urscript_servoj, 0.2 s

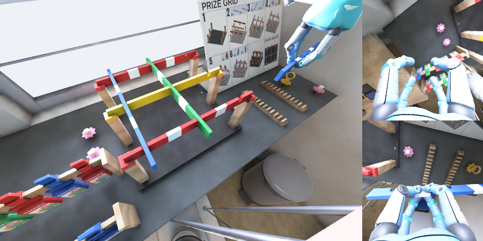R joints 74 90 -101 122 -95 57 -19, 338 -403 944, -1 1 -100, -40 -92 -1, 8, tips 0 -10 122, 11 0 122, 0 12 122, -12 0 122. L joints 61 70 -61 121 -95 88 0, 386 284 1016, 0 0 -100, 45 -89 -1, 49, tips 0 31 123, 31 0 123, 0 -31 123, -31 0 123. Torso joints 533. Base. Head -20 54. Camera 145 -25 1118, 55 -20 -81, -34 -94 0
servoj([1.2992, 1.5687, -1.7558, 2.1321, -1.6668, 1.0033, -0.3354]) # right
rq_move(239) # right
set_thumb([0.000, -0.010, 0.122]) # right
set_index([0.011, 0.000, 0.122]) # right
set_middle([0.000, 0.012, 0.122]) # right
set_ring([-0.012, 0.000, 0.122]) # right
servoj([1.0724, 1.2163, -1.0697, 2.1071, -1.6507, 1.5332, -0.0027]) # left
rq_move(157) # left
set_thumb([0.000, 0.031, 0.123]) # left
set_index([0.031, 0.000, 0.123]) # left
set_middle([0.000, -0.031, 0.123]) # left
set_ring([-0.031, 0.000, 0.123]) # left
set_torso([0.533])
set_base([0.000, 0.000, 0.0000])
set_head([-0.3501, 0.9408])

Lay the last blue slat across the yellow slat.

servoj([1.3976, 1.5308, -1.6884, 2.1984, -1.5909, 1.1285, -0.5320]) # right
rq_move(255) # right
set_thumb([0.000, 0.007, 0.111]) # right
set_index([-0.014, 0.000, 0.104]) # right
set_middle([0.000, -0.015, 0.104]) # right
set_ring([0.013, 0.000, 0.104]) # right
servoj([1.0724, 1.2166, -1.0695, 2.1060, -1.6503, 1.5329, -0.0039]) # left
set_thumb([0.000, 0.030, 0.123]) # left
